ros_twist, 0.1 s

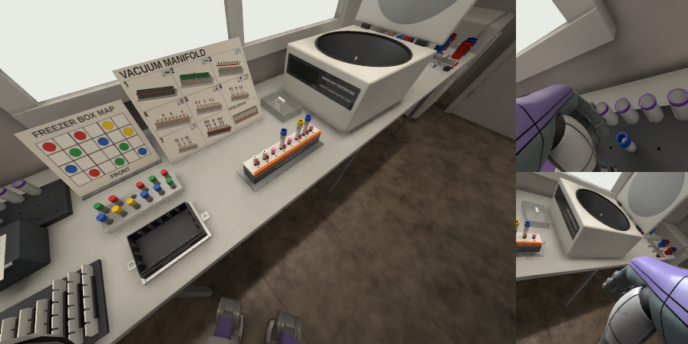R 358 -352 1114, 0 0 -100, 100 0 0, 96, tips 15 -12 123, 21 106 124, 4 106 125, -13 107 122. L 166 726 859, 0 -1 -100, -16 -99 1, 29, tips 15 -25 124, 24 -69 125, 6 -69 125, -10 -41 66. Base. Head 12 54. Camera 174 15 1245, 57 12 -81, 21 -98 0

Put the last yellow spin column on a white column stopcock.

right_twist: {linear: {x: 0.000, y: 0.000, z: 0.000}, angular: {x: 0.00, y: 0.00, z: 0.00}}
right_gripper: {position: 0.096}
right_thumb: {thumb_x: 0.000, thumb_y: 0.000, thumb_z: 0.000}
right_index: {index_x: 0.000, index_y: 0.000, index_z: 0.000}
right_middle: {middle_x: 0.000, middle_y: 0.000, middle_z: 0.000}
right_ring: {ring_x: 0.000, ring_y: 0.000, ring_z: 0.000}
left_twist: {linear: {x: -0.085, y: 0.162, z: -0.008}, angular: {x: 0.03, y: -0.01, z: 0.35}}
left_gripper: {position: 0.029}
left_thumb: {thumb_x: 0.000, thumb_y: 0.000, thumb_z: 0.000}
left_index: {index_x: 0.000, index_y: 0.000, index_z: 0.000}
left_middle: {middle_x: 0.000, middle_y: 0.000, middle_z: 0.000}
left_ring: {ring_x: 0.000, ring_y: 0.000, ring_z: 0.000}
cmd_vel: {linear: {x: 0.000, y: 0.000}, angular: {z: 0.00}}
head: {pan: 0.00, tilt: 0.00}
